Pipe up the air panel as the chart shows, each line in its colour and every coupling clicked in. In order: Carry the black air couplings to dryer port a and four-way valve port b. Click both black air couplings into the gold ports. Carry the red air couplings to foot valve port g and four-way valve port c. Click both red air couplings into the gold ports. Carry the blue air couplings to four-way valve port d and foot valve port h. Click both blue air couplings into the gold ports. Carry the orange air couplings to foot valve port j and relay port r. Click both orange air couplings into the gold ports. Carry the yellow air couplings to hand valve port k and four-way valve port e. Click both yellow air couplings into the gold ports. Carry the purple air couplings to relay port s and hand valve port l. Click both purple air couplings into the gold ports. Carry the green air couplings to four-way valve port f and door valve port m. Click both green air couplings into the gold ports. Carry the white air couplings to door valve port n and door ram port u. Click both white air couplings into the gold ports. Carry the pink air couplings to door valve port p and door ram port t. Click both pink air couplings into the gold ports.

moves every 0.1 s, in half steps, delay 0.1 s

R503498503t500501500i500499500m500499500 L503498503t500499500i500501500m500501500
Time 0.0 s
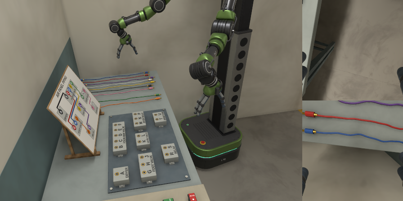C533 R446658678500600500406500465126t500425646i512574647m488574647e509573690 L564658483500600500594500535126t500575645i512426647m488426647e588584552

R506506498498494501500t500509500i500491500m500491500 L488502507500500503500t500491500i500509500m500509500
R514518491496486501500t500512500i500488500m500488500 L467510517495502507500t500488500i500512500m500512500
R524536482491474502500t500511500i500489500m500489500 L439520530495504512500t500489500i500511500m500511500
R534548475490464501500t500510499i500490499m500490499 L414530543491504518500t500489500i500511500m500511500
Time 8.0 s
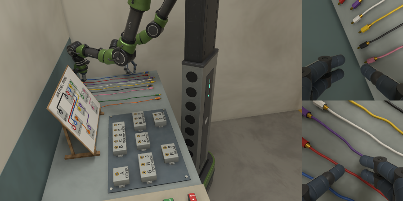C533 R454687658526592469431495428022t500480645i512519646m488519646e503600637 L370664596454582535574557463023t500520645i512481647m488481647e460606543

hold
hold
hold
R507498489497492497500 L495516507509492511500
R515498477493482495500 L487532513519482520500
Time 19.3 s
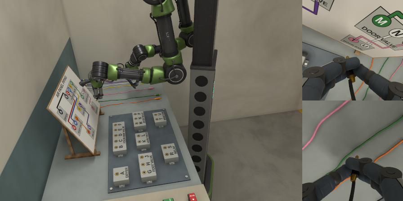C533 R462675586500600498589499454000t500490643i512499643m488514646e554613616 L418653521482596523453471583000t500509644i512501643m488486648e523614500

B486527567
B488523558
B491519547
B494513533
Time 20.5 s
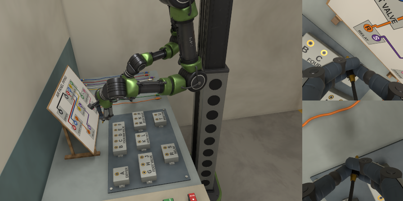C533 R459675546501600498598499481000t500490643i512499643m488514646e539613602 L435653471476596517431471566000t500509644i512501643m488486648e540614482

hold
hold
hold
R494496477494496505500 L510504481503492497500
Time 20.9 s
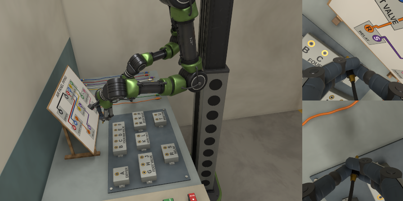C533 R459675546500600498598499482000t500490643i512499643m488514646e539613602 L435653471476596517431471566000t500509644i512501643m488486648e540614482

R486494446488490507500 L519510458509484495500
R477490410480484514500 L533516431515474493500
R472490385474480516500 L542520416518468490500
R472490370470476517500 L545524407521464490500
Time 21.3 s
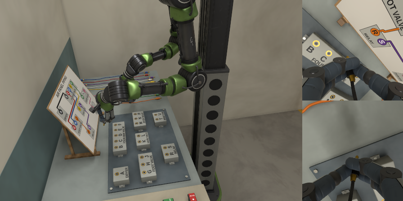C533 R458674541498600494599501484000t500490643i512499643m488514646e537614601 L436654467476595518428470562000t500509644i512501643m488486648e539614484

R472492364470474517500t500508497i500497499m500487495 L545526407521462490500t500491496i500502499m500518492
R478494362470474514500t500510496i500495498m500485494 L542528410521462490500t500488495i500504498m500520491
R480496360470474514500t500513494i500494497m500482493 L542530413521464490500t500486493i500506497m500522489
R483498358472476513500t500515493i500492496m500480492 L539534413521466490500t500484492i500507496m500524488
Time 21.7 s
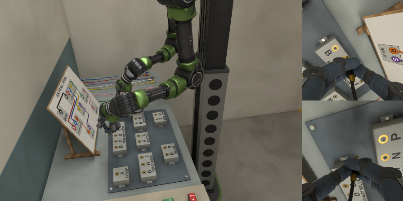C533 R453673521491597479600509496000t500490643i512499643m488514646e531615596 L443658453477594525416468543000t500509644i512501643m488486648e536615488

R486502358473476512500t500517491i500491494m500478490 L536538412522468489500t500481491i500509496m500526487
R490504357476476509500t500519490i500489494m500476489 L531542412522468489500t500480489i500510494m500528485
R491506359478476508500i500490494m500476488 L528546412524470488500t500482491i500508496m500526487
R493508357481476508500i500490494m500475488 L525548409525472489500t500480489i500509494m500528485
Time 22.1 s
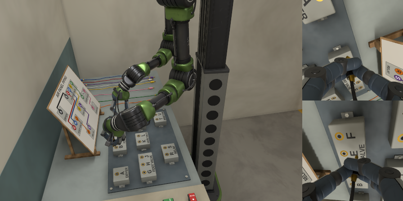C533 R450673498488592464598516508000t500491643i512497642m488514647e523617588 L449663439477592532408469522000t500508644i512503642m488486648e529616486

R494512362481476508500 L522548408525474489500
R495512376484478506500 L519544416524478491500
R498510398487482503500 L515538430521484490500i500509495
R498506426491488502500 L510526450515488493500
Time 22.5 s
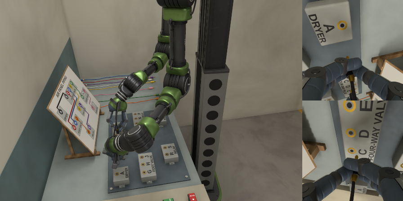C533 R448675472490587452595522520000t500492643i512496642m488514647e515616575 L453672423476587543404473502000t500508644i512504641m488486648e522617476

R501502452494492499500 L507516465509492495500
R502500475t500516492i500492495m500477489 L504508483t500486493i500505497m500525488
Rt500510496i500496498m500481492 L504502492502498499500t500492497i500501500m500520491
Rt500504499i500501500m500486494 L503500500t500494498i500498501m500518492
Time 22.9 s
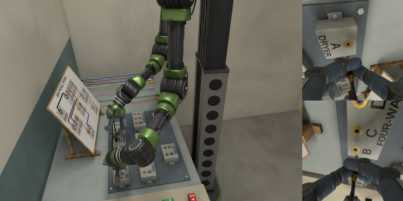C533 R448676462493585448594523525000t500492643i512496642m488514647e511615568 L454676416476585548403476494000t500508644i512504642m488486648e518616468

R501498502498500501500
Ri500499500
Rt500506498
hold
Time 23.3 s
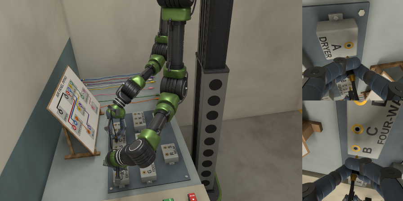C533 R448676461493585447594523525000t500490644i512498643m488514647e511615568 L454676416476585548403476494000t500510645i512502643m488486647e518616468

hold
hold
R501498504t500508497m500486495 L501498504
hold
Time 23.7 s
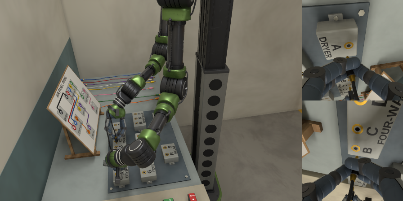C533 R448676461493585447594524525000t500490644i512498643m488514647e511615568 L454676416477585548403476494000t500510645i512502643m488486647e518616468

L501498504
hold
hold
hold
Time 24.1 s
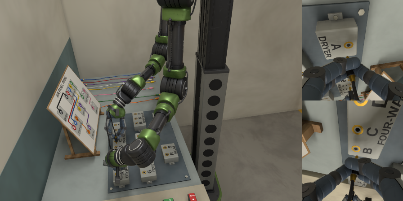C533 R448676462493585447594524525000t500490644i512498643m488514647e511615568 L454676416477585548403476494000t500510645i512502643m488486647e518616468

hold
R497502497500502497500 L497502497498506504500
R492506494501506494500 L494506492496512508500
R492508494 L492510491
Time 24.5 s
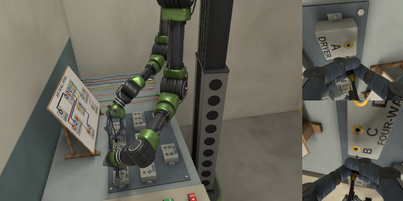C533 R447676461493585448594523524000t500490644i512498643m488514647e511615568 L454676416476585548403476496000t500510645i512502643m488486647e518616468

R496510495 L496512495
R500514500 L500514500
R501516502 L503516503
R503516503 L504516502
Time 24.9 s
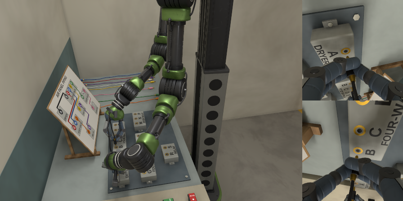C533 R446678460494585448595521522000t500490644i512498643m488514647e510614566 L453679415476584548404473500000t500510645i512502643m488486647e517616465

R501514502 L503514500
R501512502 L503512500
R501512502 L500512500
R501512502 L501512502
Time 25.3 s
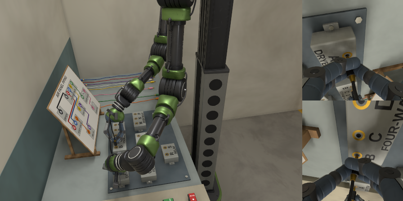C533 R446681460493585448595521523000t500490644i512498643m488514647e509614565 L453681415476584548404473500000t500510645i512502643m488486647e517616464

R501510502 L501510502
R504510505 L503508500
R504510507t500509496i500497498m500485493 L504510499t500491496i500501499
R505510506t500512495i500495498m500483493 L502510499t500488494i500503498m500519491
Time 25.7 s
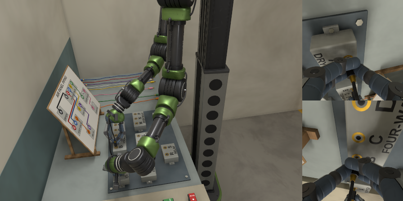C533 R446682460493585448595521522000t500490644i512498643m488514647e509614565 L453683414476584548404473500000t500510645i512502643m488487647e516616464

R504512502t500514493i500493496m500481491 L498510501t500485493i500505497m500521490
R503510497t500517492i500491496m500479491 L498508507t500483492i500507497m500523490
R499510496t500519490i500490494m500477489 L499508511t500481490i500508496m500525488
R497510500t500521489i500489493m500475488 L502506509t500478489i500509495m500527487
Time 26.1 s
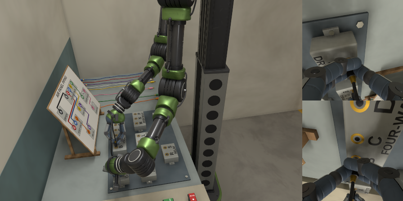C533 R446683460493585447595521522000t500491643i512496643m488513647e509614565 L453684414476584548404473500000t500509644i512504642m488487647e516616463

R497510503 L505506506
R499510506t500520489 Lt500479489
R502510506 L501506502
hold
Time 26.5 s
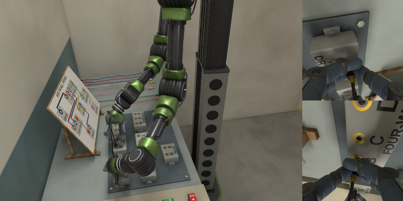C533 R446683460493585447595521522000t500491643i512495642m488513647e509613564 L453684415476584548404473500000t500509644i512504641m488487647e516616463

hold
hold
hold
hold
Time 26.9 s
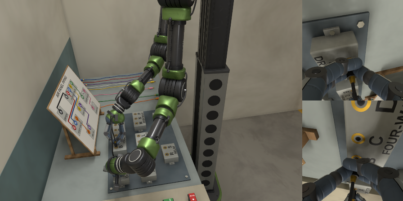C533 R446683460493585447595521522000t500491643i512495642m488513647e509613564 L453684414476584548404473500000t500509644i512504641m488487647e516616463

hold
hold
R502508509
R503506510
R504506507
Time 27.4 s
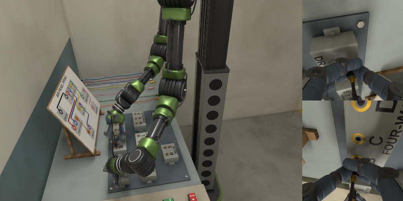C533 R446683460493585447595521522000t500491643i512495642m488513647e509614564 L453684414476584548404473500000t500509644i512504641m488487647e516616463

R506506501
R502506496
R498508494
R496508498
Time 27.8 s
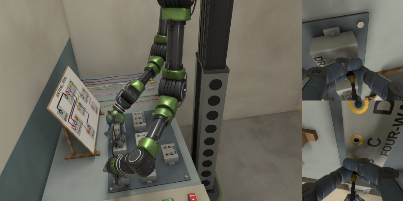C533 R447683460493585447595521522000t500491643i512495642m488513647e509614565 L453684414476584548404473500000t500509644i512504641m488487647e516616463

R495508504
R499508508
R501508507
R502508506
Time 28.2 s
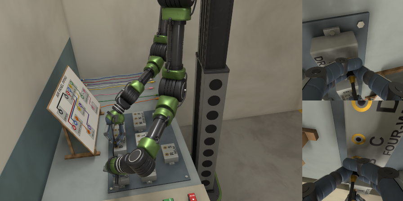C533 R446683460494585447595521522000t500491643i512495642m488513647e508613564 L453684414476584548404473500000t500509644i512504641m488487647e516616463

hold
hold
R501504504t500510496i500495497m500486495 L501502504t500489495i500504497m500514494
R501500504t500501500i500499500m500499500 L501498504t500501500i500501500m500501500
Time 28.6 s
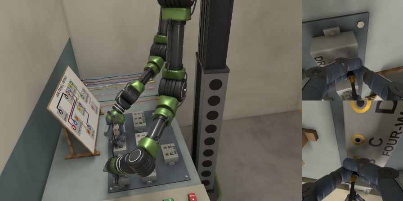C533 R446683460494585447595521522000t500491643i512495642m488513647e509613564 L453684414476584548404473500000t500509644i512504641m488487647e516616463

R501498504503500500500t500499500i500501500m500501500 L501496504499500498500t500502500i500498500m500499500
R501494502504498502500t500498500i500502500m500502500 L499492506497496497500t500503500i500497500m500498500
R503484497505494503500t500497499i500504499m500503499 L501482507496492493500t500503500i500496500m500497500
R506474495507492505500t500495500i500511501m500504499 L503470510495488491500t500505500i500488502m500495499
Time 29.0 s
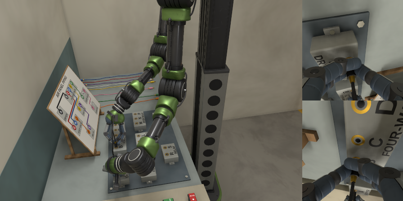C533 R446683460494586449595521523001t500489643i512497643m488516647e509614564 L453684415477585547403474499001t500511644i512503641m488484647e517616464

R505476496t500495501i500516503 L503472510t500505501i500485504
Rt500496502i500515504m500501500 Li500486504m500498499
R503494500501498502500t500497502i500511503m500498500 Lt500503501i500490503m500502500
Li500492502
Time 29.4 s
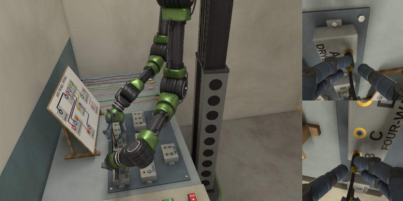C533 R447680460494587451594522527014t500484644i512512645m488519647e509614564 L453680416477587545403477495015t500516645i512488645m488480646e518616468

L501498502i500496501
Rt500499500
Ri500501500
hold
hold
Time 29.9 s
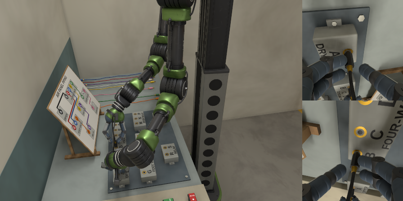C533 R447680459494587451594522527017t500482645i512516646m488517646e509613564 L453680416477587545403477495018t500518645i512483646m488483647e518616468

Rt500504500i500496500m500495500 Lt500496500i500504500m500505500
R500498503 L501500504
Rt500504500 Lt500495500i500504500m500505500
R500498503t500504500i500496500m500495500 Lt500495500i500504500m500505500
Rt500504500i500496500m500495500 Lt500496500i500504500m500505500
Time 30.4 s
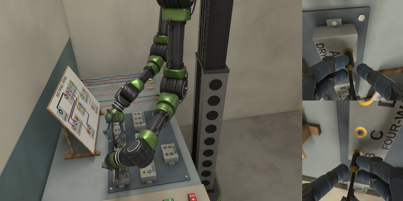C533 R446680459494587451594522527010t500486645i512513646m488513646e509613564 L453680416477587545403477495010t500514645i512487646m488487647e518616469

Rt500504500i500496500m500495500 Lt500495500i500499500m500505500
R498502501t500504500i500496500m500495500 L497502500t500495500m500506500
R494508502t500504500i500496500m500495500 L493506498t500498500i500498500m500505500
R491512502t500501500i500499500m500499500 L491512495t500489495i500511497m500510496
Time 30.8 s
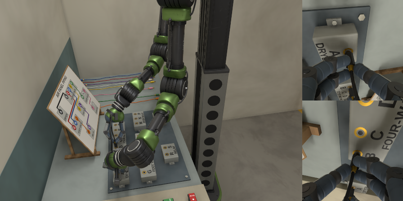C533 R446680460494587451594522527002t500490645i512509646m488508647e509613564 L453680416477587545403477495003t500509646i512488646m488492647e518616469

R491518502t500513494i500490496m500489495 L492516494t500478487i500521492m500519490
R491522502t500525485i500480490m500480489 L493520495t500469479i500528486m500525485
R491526502t500533478i500474485m500474485 L492524496
R491528502i500474486 L490526498m500523487
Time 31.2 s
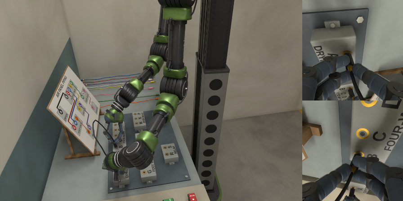C533 R446680459494586450594523527001t500490645i512509646m488508647e508613563 L452681415478586545403478495000t500507644i512487647m488495646e517616466

R488532502t500530480 L490528498t500473482
R488536505t500524484i500484491m500472485 L489532499
R491536508 L489534499
R494536505 L488536502
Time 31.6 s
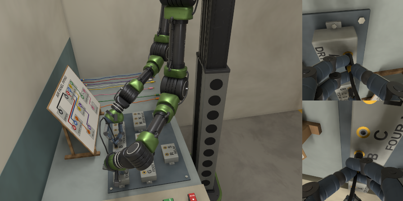C533 R446681459494586449593523527000t500497641i512499642m488508646e507612562 L453681415478586546403478495000t500506643i512487647m488495645e517616465

R494528505 L488534502
R494528508 L489528496
R492528512 L491526492
R495526512 L494526490
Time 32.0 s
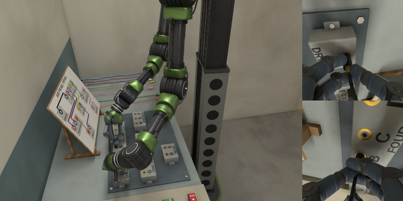C533 R445682458494585448594523527000t500498641i512499642m488506645e507612561 L452682416478587545403478495000t500504642i512483648m488498644e517616466

R497526515 L498526491
R499526511 L499526493498500501500
L498524494
R498526510 L496524495
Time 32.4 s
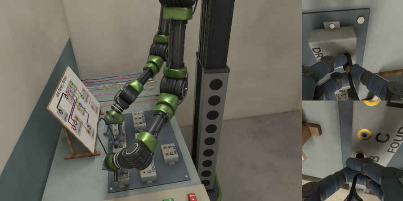C533 R445682459494585448594523527000t500498641i512499642m488506646e507613562 L452682416478586545403478495000t500504642i512484648m488498644e517616466

R495526509 L495524494
hold
hold
hold
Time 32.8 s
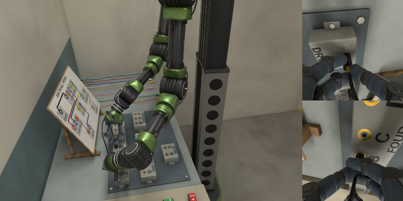C533 R445682459493585448594523527000t500498641i512499642m488506646e507613562 L452682416478587545403478495000t500504642i512484648m488498644e517616466

hold
R498512507 L496518501
R503500503 L498514510
R501496502 L497518513
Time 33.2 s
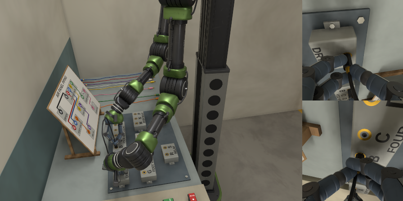C533 R445682459494585448594523527000t500498641i512499642m488506646e507613562 L452682416478587545403478495000t500504642i512484648m488498644e517616466

L497524513
R501498502 L498526510
Rt500518489i500488494m500479489 L498526507
Rt500513493i500493496m500484492 L498524504
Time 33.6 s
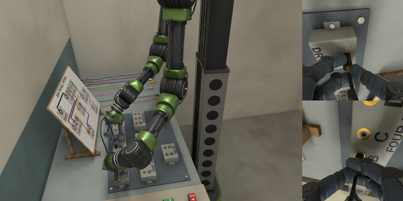C533 R445682459493587451594522527000t500498641i512499642m488506646e508613562 L452682416479587544402479495000t500504641i512483648m488498644e518616467

Rt500515492i500491496m500482491 L501524504
Rt500518490i500489494m500480489 L502524506
Rt500521487i500486492m500477487 L502524509
Rt500523485i500484491m500475486 L501522510
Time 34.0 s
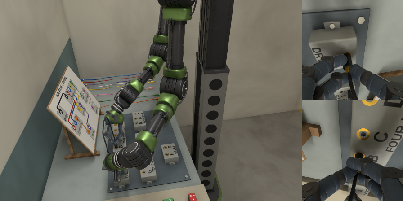C533 R446682459493587451594523527000t500497642i512500643m488506646e508613562 L452682416479587544402479495000t500504641i512484648m488498644e518616467

L499520508
hold
hold
hold
